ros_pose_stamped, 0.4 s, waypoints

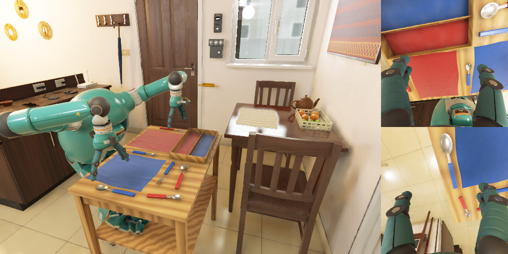R 506 -338 915, 0 0 -100, 0 100 0, 126, tips 0 -75 146, 12 74 147, -12 74 147. L 507 125 939, 0 0 -100, 0 -100 0, 126, tips 0 75 145, 12 -74 147, -12 -74 147. Base. Camera 1102 -767 1356, -46 80 -39, 87 49 -1
right_pose: {position: {x: 0.5055, y: -0.3382, z: 0.9155}, orientation: {x: 0.000, y: 1.000, z: 0.000, w: 0.001}}
right_gripper: {position: 0.1261}
right_thumb: {thumb_x: 0.0000, thumb_y: -0.0749, thumb_z: 0.1456}
right_index: {index_x: 0.0115, index_y: 0.0736, index_z: 0.1468}
right_middle: {middle_x: -0.0115, middle_y: 0.0736, middle_z: 0.1468}
left_pose: {position: {x: 0.5067, y: 0.1250, z: 0.9386}, orientation: {x: -1.000, y: 0.000, z: 0.000, w: 0.000}}
left_gripper: {position: 0.1261}
left_thumb: {thumb_x: 0.0000, thumb_y: 0.0751, thumb_z: 0.1454}
left_index: {index_x: 0.0115, index_y: -0.0740, index_z: 0.1466}
left_middle: {middle_x: -0.0115, middle_y: -0.0740, middle_z: 0.1466}
base: {forward: 0.0000, left: 0.0000, turn_left: 0.000}

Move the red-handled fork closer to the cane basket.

base: {forward: -0.0033, left: -0.0065, turn_left: 0.018}
